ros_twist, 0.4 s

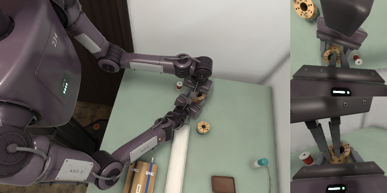R 584 148 33, 60 74 -30, 78 -63 0, 69. L 558 138 64, 0 0 -100, -90 45 0, 12. Base. Camera 380 -297 896, -5 45 -89, 100 2 -4

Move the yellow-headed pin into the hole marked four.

right_twist: {linear: {x: 0.000, y: 0.000, z: 0.000}, angular: {x: 0.00, y: 0.00, z: 0.00}}
right_gripper: {position: 0.060}
left_twist: {linear: {x: 0.000, y: 0.001, z: 0.001}, angular: {x: 0.00, y: 0.00, z: 0.00}}
left_gripper: {position: 0.000}
cmd_vel: {linear: {x: 0.000, y: 0.000}, angular: {z: 0.000}}
